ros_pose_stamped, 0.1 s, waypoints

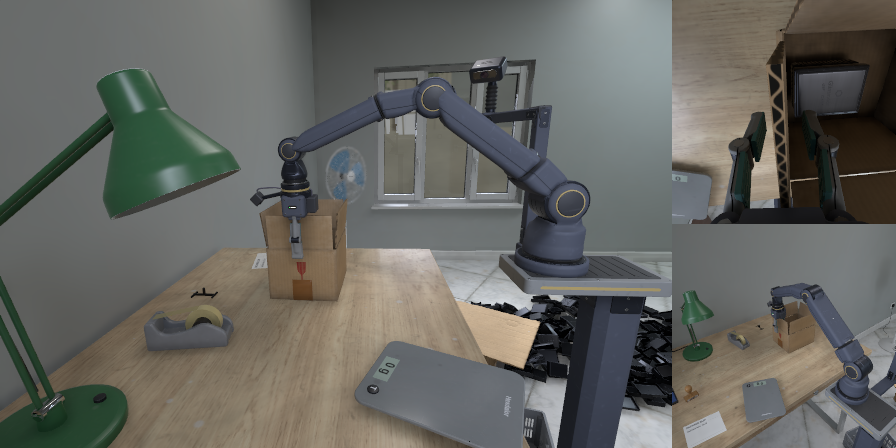R 646 -35 1013, 0 -7 -100, -4 -100 7, 38. Camera 475 722 1261, 11 -96 -24, -99 -10 -3
pose: {position: {x: 0.6462, y: -0.0350, z: 1.0134}, orientation: {x: 0.999, y: -0.019, z: -0.001, w: 0.036}}
gripper: {position: 0.0384}

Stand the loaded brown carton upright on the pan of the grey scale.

pose: {position: {x: 0.6467, y: -0.0361, z: 1.0126}, orientation: {x: 0.999, y: -0.015, z: -0.001, w: 0.034}}
gripper: {position: 0.0004}
